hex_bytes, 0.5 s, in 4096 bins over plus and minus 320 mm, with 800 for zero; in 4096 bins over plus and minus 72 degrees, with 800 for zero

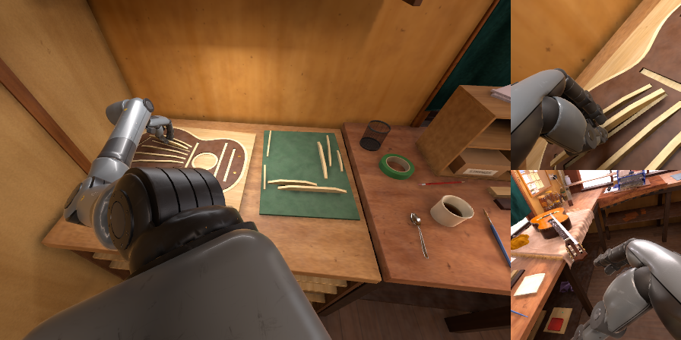R 521 232 -287, 14 65 75, 98 3 -21, 96, tips 17 -13 122, 29 106 123, 6 107 125, -18 107 121. L -364 557 669, -1 100 6, -39 5 -92, 2, tips 17 -36 123, 24 -54 125, 6 -55 124, -13 -42 57. Base. Head 62 48. Camera 1477, 0 75 67, 100 0 0

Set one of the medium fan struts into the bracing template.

8008008008008008000008008008008008008008008008008008008007FD807805800800800FFF800800800800800800800800800800800800800800800800800
